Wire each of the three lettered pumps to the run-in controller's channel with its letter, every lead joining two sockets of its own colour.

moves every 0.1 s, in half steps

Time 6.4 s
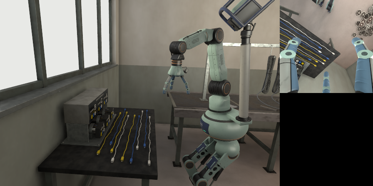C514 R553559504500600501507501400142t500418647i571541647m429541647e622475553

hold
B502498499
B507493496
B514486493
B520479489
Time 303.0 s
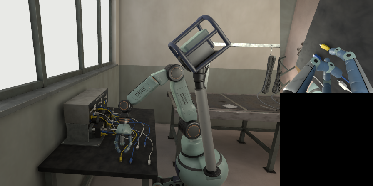C514 R478640468497591459507541591028t500528602i517508647m485511646e550532506

R503494514
Ri500501500
hold
hold
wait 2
R495502492500494500500
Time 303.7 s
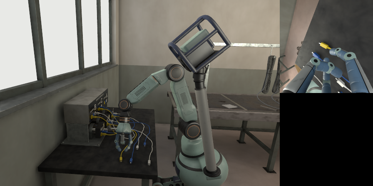C514 R479639469498591459506541591028t500528602i517509647m484510647e550531506

R493504484500488500500
R489510479502482500500
R488514473502478502500
R492522474500484502500
R497526482
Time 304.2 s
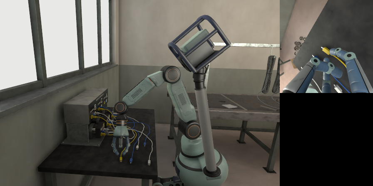C514 R476643463503592460492540591028t500528602i517509647m484510647e544534504

R499524488500498500500
R502518494
R500512498
R500508498
hold
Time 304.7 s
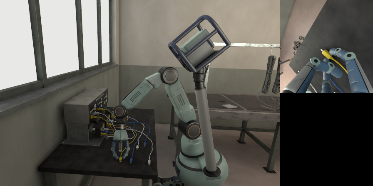C514 R476647461503592460491540591028t500528602i517509647m484510647e541536503

hold
Ri500501499m499500500
hold
hold
Ri488493498m513493498
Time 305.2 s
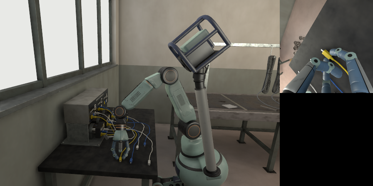C514 R476647461503592460491540591028t500528602i516510646m484509646e541536503

hold
hold
Ri484492495m516493494
Ri481494492m519493491
Ri481495492
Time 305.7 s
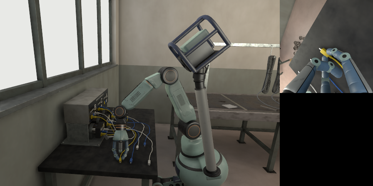C514 R476647461503592460491540591019t500528602i512501648m488501648e541536503

Ri482498492m518497491
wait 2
Ri496500498m501501498
Ri501502498m497503498
Ri505504498m493505498
Ri509506499m492506499
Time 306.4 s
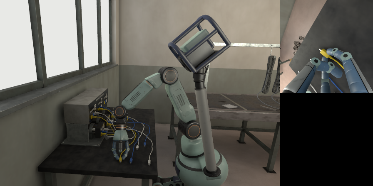C514 R476647461503592460491540591022t500528602i513503647m485504646e541536503

Ri509506501m493505501
Ri503503501m499502501
Ri498502501m503501501
Ri497501500m504501500
Ri497501500
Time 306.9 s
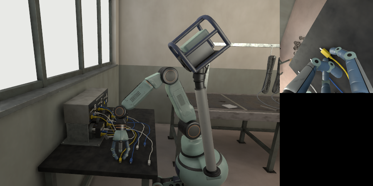C514 R476647461503592460491540591029t500528602i518508647m482508647e541536503

Ri498501499m502501499
Rm501500500
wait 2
R500500496500504500500
R498500494500508500500m500501500
R497500492500510500500
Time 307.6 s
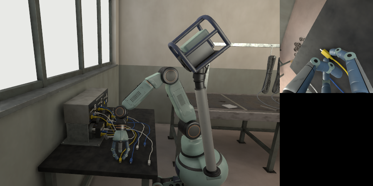C514 R476647460502592460495540591028t500528602i516509646m484509647e541536503

R497500492500508500500
R498500494500506500500
hold
Rm499500500
hold
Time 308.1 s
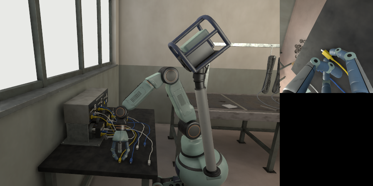C514 R476647459501592460498540592028t500528602i516509646m483509647e541535503

Ri491495500m506497500
Ri488493498m513493498
Rm512493497
Ri486493495m516491494
Ri483494492m519492491
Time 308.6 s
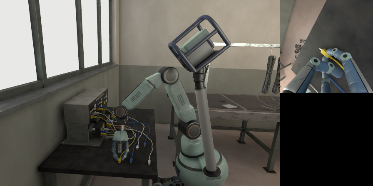C514 R476647459500592460498540592019t500528602i512502648m488503648e541535503

Ri483496492m519494492
Ri483499492m518497492
hold
Rm517498492
hold
hold
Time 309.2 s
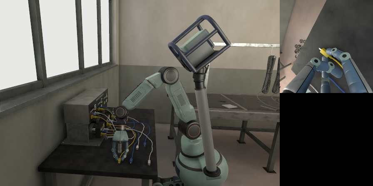C514 R476647459500592460498540592019t500528602i512500648m488502648e541535503

R500494500
R500484502
R499466508500506500500
R495448516500512500500
R490428527500518500500
